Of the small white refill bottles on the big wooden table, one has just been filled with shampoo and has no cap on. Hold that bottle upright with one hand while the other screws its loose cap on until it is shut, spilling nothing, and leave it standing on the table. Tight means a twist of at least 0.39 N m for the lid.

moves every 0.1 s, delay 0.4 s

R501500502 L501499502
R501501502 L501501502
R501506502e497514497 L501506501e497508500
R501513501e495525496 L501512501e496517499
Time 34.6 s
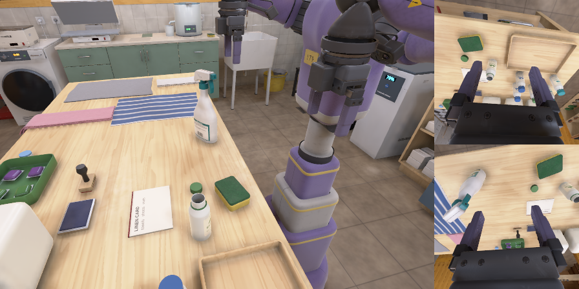C535 R508538409500600500523500403068e516500464 L544547337500600500523500403068e596514322

R501518501e495530496 L501518502e496522499
R501523501e495532497 L501523502e497523499
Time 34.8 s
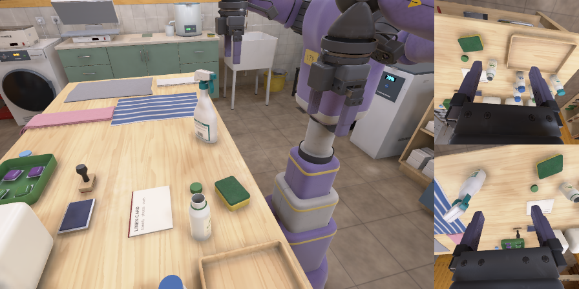C535 R508538409500600500523500403068e516500464 L544547337500600500523500403068e596514322

R501526502e495533497 L501525501e498524499
R501524502e496531497 L501524501e498524499
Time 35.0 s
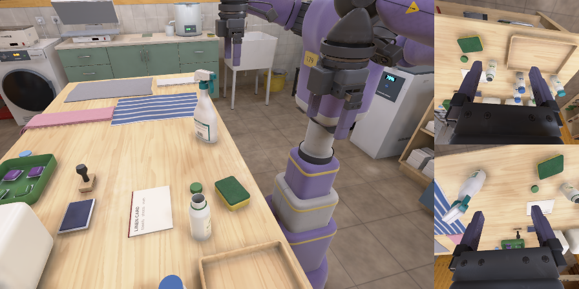C535 R508541409500600500523500403068e516503464 L544549337500600500523500403068e596516322

R501521502e497528497 L501521502e497523499
R501522501e497528497 L501521502e497523499
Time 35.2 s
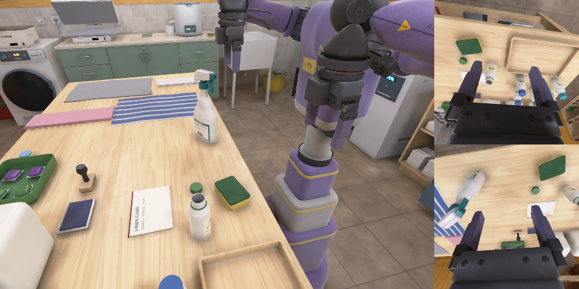C535 R508545409500600500523500403068e515509464 L544554337500600500523500403068e596521322

R501522501e497527496 L501521501e497523499
R501522502e497528497 L501522501e497523499
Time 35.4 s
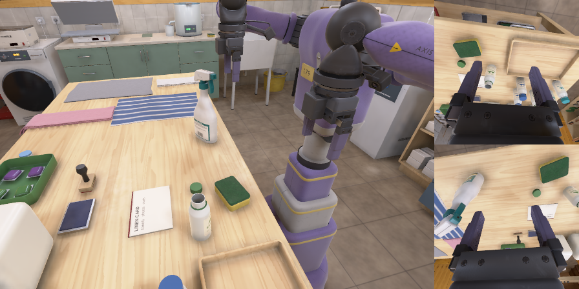C535 R508551409500600500523500403068e514516464 L544560337500600500523500403068e596526322

R502522502e497529497 L501522502e497523499
R501522501e497528496 L501521502e496523499
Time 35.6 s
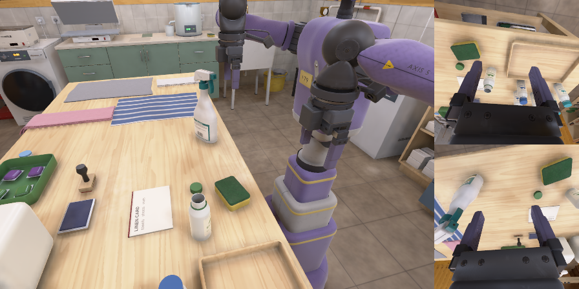C535 R508556409500600500523500403068e513522463 L544565337500600500523500403068e596532322

R501522501e497528496 L501522501e497523499
R501521501e497527497 L501521501e497523499
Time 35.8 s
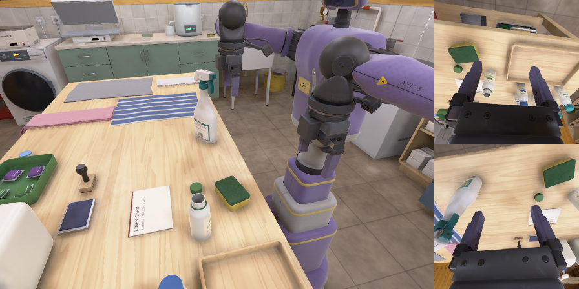C535 R508561409500600500523500403068e512528463 L544570337500600500523500403068e596537321

R502521502e497527497 L501520501e497523499
R502518502e497526496 L501518502e496522499
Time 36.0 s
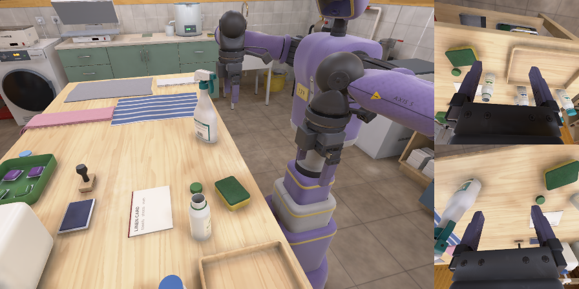C535 R508566409500600500523500403068e511535463 L544575337500600500523500403068e596542321

R501513501e497522495 L501513502e495520499
R501506501e498514495 L501506501e497511499
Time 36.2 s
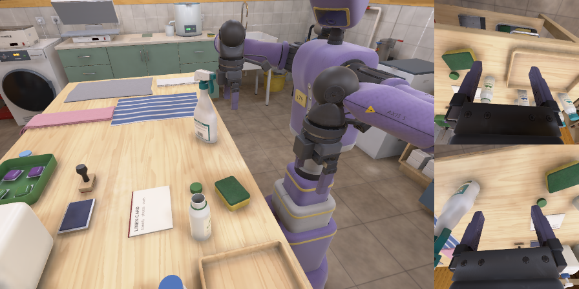C535 R508571409500600500523500403068e511541462 L544580337500600500523500403068e596547321

Re499506497 L501501501e498502500
Le499499500
